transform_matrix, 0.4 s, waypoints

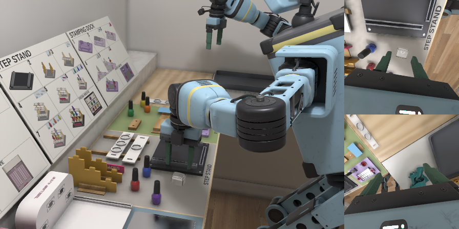R 528 -290 264, -1 0 -100, 0 -100 0, 110. L 327 417 67, 0 0 -100, -99 -17 0, 54. Base. Camera -77 1273 622, 42 -82 -39, -88 -47 5
right matrix: 1.000 -0.001 -0.007 0.528 -0.001 -1.000 0.001 -0.290 -0.007 -0.001 -1.000 0.264; gripper: 0.110
left matrix: 0.165 -0.986 0.004 0.327 -0.986 -0.165 -0.001 0.417 0.002 -0.004 -1.000 0.067; gripper: 0.054
base: 0.000 0.000 0.000

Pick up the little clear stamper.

left matrix: 0.147 -0.989 0.007 0.324 -0.989 -0.147 -0.004 0.423 0.005 -0.006 -1.000 0.023
